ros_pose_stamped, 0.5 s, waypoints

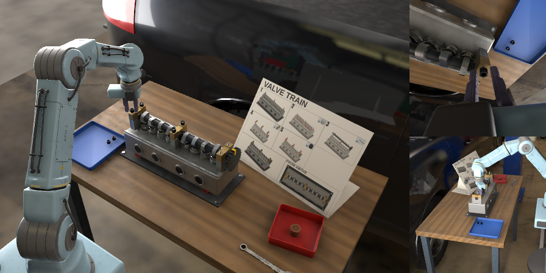R 582 194 195, 1 0 -100, -55 83 -1, 21. Base. Camera -224 -666 1030, 63 44 -64, 57 -82 0
pose: {position: {x: 0.5819, y: 0.1938, z: 0.1945}, orientation: {x: -0.288, y: 0.957, z: -0.003, w: 0.004}}
gripper: {position: 0.0211}
base: {forward: 0.0000, left: 0.0000, turn_left: 0.000}

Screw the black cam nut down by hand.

pose: {position: {x: 0.5860, y: 0.2040, z: 0.1945}, orientation: {x: -0.751, y: 0.660, z: -0.004, w: 0.000}}
base: {forward: 0.0000, left: -0.0001, turn_left: 0.000}
